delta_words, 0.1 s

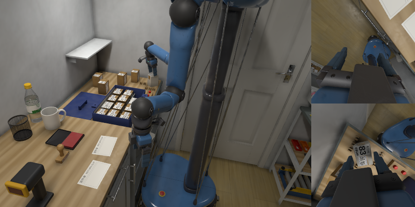R 23 716 1596, 18 98 11, 52 0 -86, 63. L -19 639 624, 0 100 0, -38 0 93, 94. Base. Camera 1639, 3 53 85, 100 -6 0

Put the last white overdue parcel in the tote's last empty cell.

R right 1 down 5 L right 0 B500500500
